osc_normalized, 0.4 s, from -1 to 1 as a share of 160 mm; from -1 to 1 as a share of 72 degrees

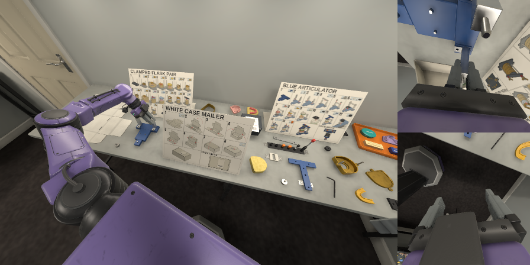R 401 -400 254, 0 1 -100, 71 -71 0, 94. L 459 559 80, 13 -47 -88, 96 28 0, 17. Base. Head 29 52. Camera 116 37 674, 54 30 -79, 49 -87 0

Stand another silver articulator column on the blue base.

[0.000, 0.000, 0.000, 0.000, 0.000, 0.000, -1.00, 0.000, 0.001, -0.006, 0.000, 0.000, 0.000, 0.43, 0.000, 0.000, 0.000, 0.000, 0.000]
